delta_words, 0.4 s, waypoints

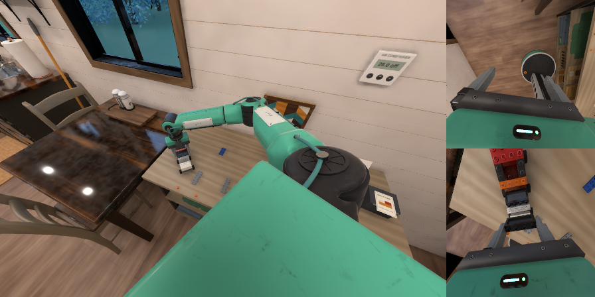R -230 642 535, 2 100 0, 92 -1 39, 63. L -501 297 -112, 0 100 0, 70 0 72, 110. Base. Head -46 49. Camera 797, 0 75 66, 100 0 0

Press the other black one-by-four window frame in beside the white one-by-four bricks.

R left 1 down 17 near 1 tipaway 0 close 13 L right 0 tipaway 0 B500500500
